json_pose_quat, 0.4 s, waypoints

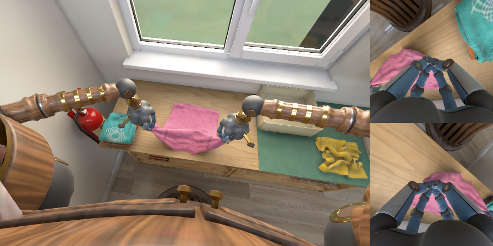R 468 -145 980, -7 16 -98, 19 97 14, 1, tips 0 -9 179, 9 1 181, 1 12 180, -11 3 180. L 471 266 981, -8 -16 -98, -25 96 -14, 0, tips 0 9 180, 11 2 183, -1 -11 182, -12 -1 182. Base. Camera 101 11 1781, 46 7 -88, 15 -99 0
{"right": {"position": [0.468, -0.145, 0.980], "rotation": [0.042, -0.093, -0.992, -0.076], "gripper": 0.001, "thumb": [0.000, -0.009, 0.179], "index": [0.009, 0.001, 0.181], "middle": [0.001, 0.012, 0.180], "ring": [-0.011, 0.003, 0.180]}, "left": {"position": [0.471, 0.266, 0.981], "rotation": [0.050, 0.125, -0.988, 0.077], "gripper": 0.000, "thumb": [0.000, 0.009, 0.180], "index": [0.011, 0.002, 0.183], "middle": [-0.001, -0.011, 0.182], "ring": [-0.012, -0.001, 0.182]}, "base": [0.000, 0.000, 0.000]}

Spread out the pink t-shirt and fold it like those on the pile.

{"right": {"position": [0.439, -0.145, 0.975], "rotation": [0.055, -0.089, -0.992, -0.077], "gripper": 0.000, "thumb": [0.000, 0.019, 0.160], "index": [-0.031, 0.000, 0.147], "middle": [0.000, -0.028, 0.149], "ring": [0.030, 0.000, 0.148]}, "left": {"position": [0.441, 0.267, 0.974], "rotation": [0.059, 0.126, -0.988, 0.073], "thumb": [0.000, -0.021, 0.160], "index": [-0.035, 0.000, 0.148], "middle": [0.000, 0.033, 0.149], "ring": [0.033, 0.000, 0.148]}}
